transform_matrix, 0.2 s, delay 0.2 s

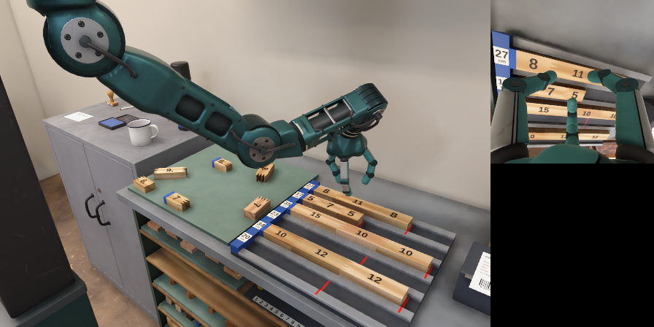R 581 -212 93, 12 -13 -98, -22 -97 10, 56, tips 0 -37 152, 32 18 153, -31 18 153. Base. Camera -181 -561 579, 64 61 -46, 67 -74 -5
matrix: 0.968 -0.217 0.124 0.581 -0.202 -0.971 -0.127 -0.212 0.148 0.098 -0.984 0.093; gripper: 0.056; thumb: 0.000 -0.037 0.152; index: 0.032 0.018 0.153; middle: -0.031 0.018 0.153
base: 0.000 0.000 0.000

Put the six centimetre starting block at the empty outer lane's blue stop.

matrix: 0.834 0.366 0.412 0.648 0.469 -0.865 -0.181 -0.137 0.290 0.344 -0.893 0.106; index: 0.032 0.019 0.153
